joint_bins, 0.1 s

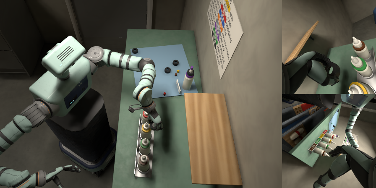R joints -30 78 53 122 146 -59 -94, 406 -378 247, 84 9 -53, -10 99 0, 81, tips 13 -10 103, 18 89 104, 3 90 105. L joints 93 40 -48 91 97 -112 88, 584 49 257, -1 1 -100, -98 21 1, 37, tips 14 -14 105, 20 -63 105, 6 -64 105. Torso joints 203. Base. Camera 792 -420 1306, -29 47 -83, 85 53 0

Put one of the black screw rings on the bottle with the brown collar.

128 128 127 128 128 128 128 255 128 128 128 128 128 128 128 128 128 132 113 129 112 121 131 120 70 128 128 128 128 128 128 128 128 128 129 128 128 128
